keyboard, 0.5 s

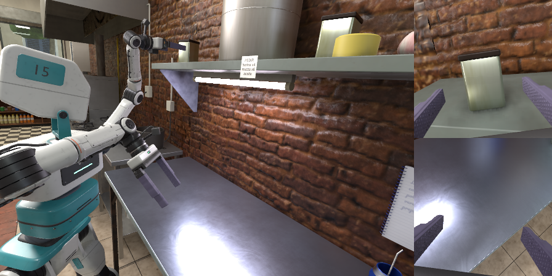R -98 375 648, 62 78 -10, -15 -1 -99, 128. L -188 -149 1245, 61 0 79, 79 0 -61, 128. Camera 1522, 2 26 96, 100 -7 0

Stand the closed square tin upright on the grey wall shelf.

L> a1 s1
